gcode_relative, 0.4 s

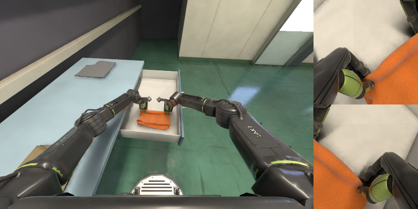R 599 -71 714, -24 11 -96, 97 10 -23, 3, tips 16 29 124, 21 47 125, 3 48 126, -13 47 121, -28 49 109. L 615 93 714, -27 -5 -96, -92 31 24, 3, tips 17 -30 124, 21 -48 125, 4 -47 126, -13 -47 122, -28 -49 110. Base. Head 0 49. Camera 103 0 1376, 66 0 -75, 0 -100 0

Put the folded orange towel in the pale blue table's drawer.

T1 G91 G1 X15.8 Y-1.8 Z8.5 A-0.6 B-7.5 C0.0 S25.1
T1 M100 (thumb) -5.7 -46.9 20.6
T1 M100 (index) 3.4 42.8 13.9
T1 M100 (middle) -2.1 34.3 7.8
T1 M100 (ring) -0.2 23.4 1.6
T1 M100 (little) -0.5 22.8 0.6
T2 G91 G1 X16.0 Y-1.5 Z9.8 A-1.0 B-7.5 C0.5 S24.5
T2 M100 (thumb) -5.7 46.4 20.3
T2 M100 (index) 2.8 -44.2 13.1
T2 M100 (middle) -1.1 -32.3 6.7
T2 M100 (ring) -0.6 -23.5 1.1
T2 M100 (little) -0.2 -24.1 0.1
